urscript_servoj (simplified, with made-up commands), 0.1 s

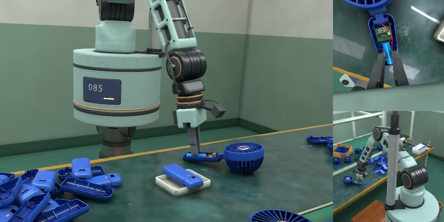R joints -28 62 15 94 -18 18 -29, 479 400 764, 3 18 -98, 99 -17 0, 14. Torso joints 184. Camera 1338 515 1077, -95 -22 -22, -24 97 5
servoj([-0.4917, 1.0835, 0.2609, 1.6432, -0.3224, 0.3100, -0.5008])
rq_move(210)
set_torso([0.184])

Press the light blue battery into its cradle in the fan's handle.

servoj([-0.4743, 1.0414, 0.2700, 1.6460, -0.3063, 0.3620, -0.4922])
rq_move(176)
